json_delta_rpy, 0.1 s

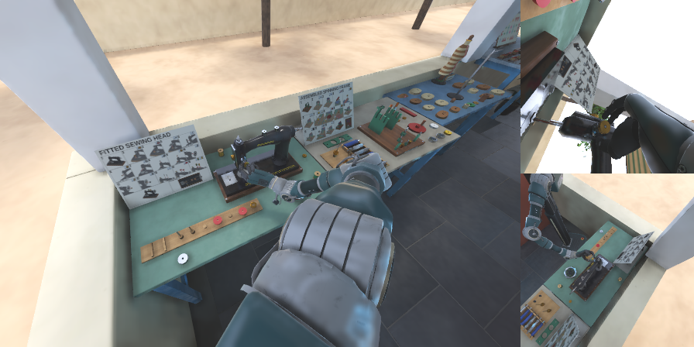R 443 -502 184, 86 -51 1, 49 83 28, 33, tips 15 23 124, 23 71 125, 5 71 126, -10 42 59, -22 39 53. Base. Head -57 50. Camera 93 -71 795, 35 -53 -77, -84 -55 0

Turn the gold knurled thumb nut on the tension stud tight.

{"arm": {"position": {"x": 0.0, "y": -0.4, "z": -0.3}, "rotation": {"roll": -8.8, "pitch": 5.1, "yaw": -0.6}, "grip": 0.35, "index": {"index_x": 0.0, "index_y": -1.0, "index_z": -0.5}, "ring": {"ring_x": 0.5, "ring_y": -0.7, "ring_z": 1.6}}}
